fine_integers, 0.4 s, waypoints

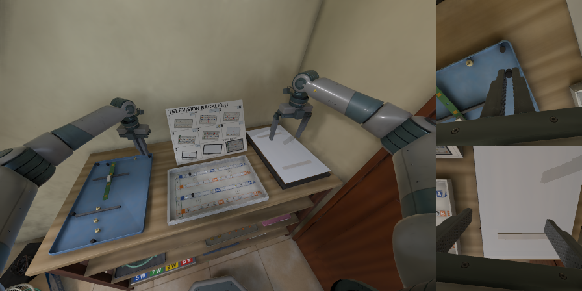R 660 -415 174, 0 0 -100, 0 -100 0, 128. L 742 298 77, 1 0 -100, -16 -99 -1, 12. Base. Camera 140 -12 611, 75 -10 -66, -14 -99 0
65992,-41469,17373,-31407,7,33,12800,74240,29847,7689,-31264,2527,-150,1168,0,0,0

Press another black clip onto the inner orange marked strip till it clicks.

66025,-41469,17349,-31400,4,36,12800,65859,16233,7698,-30148,8984,53,37,0,4,4
